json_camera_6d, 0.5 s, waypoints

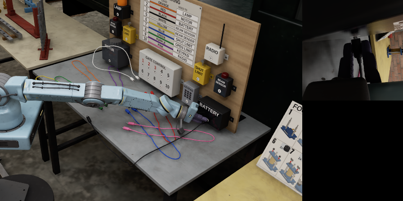R 239 97 1648, 92 38 4, 29 -62 -73, 13. Base. Camera 1004, 5 -84 -55
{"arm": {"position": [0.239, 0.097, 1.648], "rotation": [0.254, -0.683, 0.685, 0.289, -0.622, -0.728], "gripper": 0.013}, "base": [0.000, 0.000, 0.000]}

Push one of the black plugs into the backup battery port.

{"arm": {"position": [0.239, 0.098, 1.648], "rotation": [0.253, -0.684, 0.684, 0.288, -0.622, -0.728], "gripper": 0.006}, "base": [0.000, 0.000, 0.000]}
